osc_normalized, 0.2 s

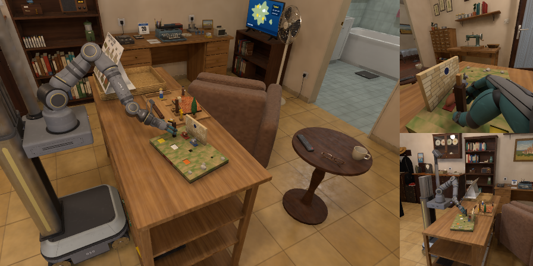R 540 -238 68, 74 13 -66, 21 -98 5, 27, tips 13 20 104, 18 59 106, 4 59 106. Base. Camera 192 -1170 752, 39 72 -58, 89 -45 4

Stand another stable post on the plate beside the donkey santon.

[-0.084, -0.008, 0.144, 0.000, 0.000, 0.000, 0.35, 0.000, 0.000, 0.000, 0.000, 0.000, 0.000, 0.000, 0.000, 0.000, 0.000, 0.000, 0.000]
